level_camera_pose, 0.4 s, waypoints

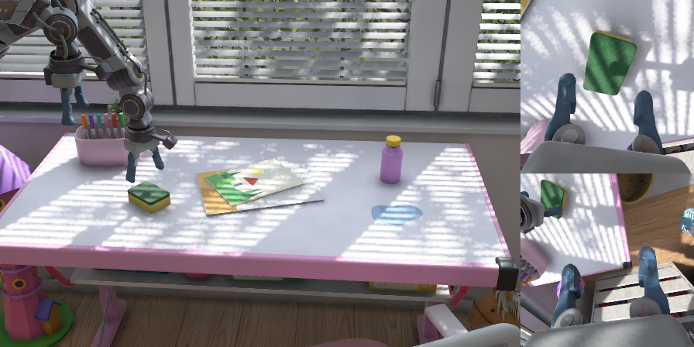R -391 550 1271, 0 100 0, -10 0 -99, 72. L -293 774 1421, 0 100 0, -69 0 -72, 72. Base. Camera 863, -1 48 87, 100 2 0
R402638568500600500490500401072 L427694605500600500431500428072 B500500500

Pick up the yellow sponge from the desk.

L427702605500600500431500428072
